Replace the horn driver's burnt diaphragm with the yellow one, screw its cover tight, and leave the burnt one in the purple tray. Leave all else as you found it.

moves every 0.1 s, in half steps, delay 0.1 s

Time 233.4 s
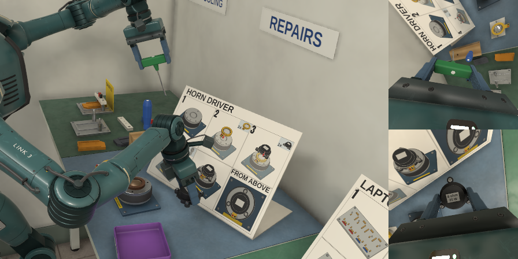C525 R511664487530594515545500410063e454620415 L479596564535594503407534514076e411573612

R501560498
R500544500
R500534500500498500500
R500524500
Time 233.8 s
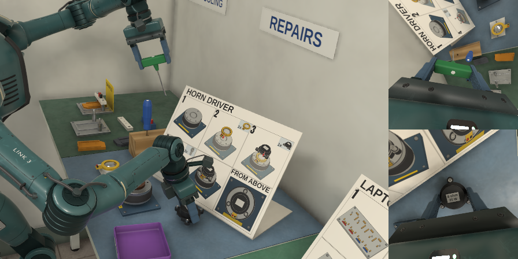C525 R511674486530594515545500411063e452624416 L479596564535594503407534514076e411573612

R500514500
R498508499
R498508499
hold
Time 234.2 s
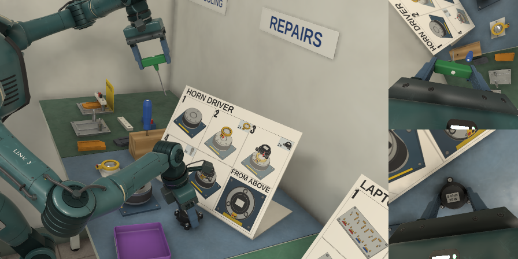C525 R511677486530594515545500411063e452624416 L479596564535594503407534514076e411573612

hold
R500502500500500500517
hold
hold
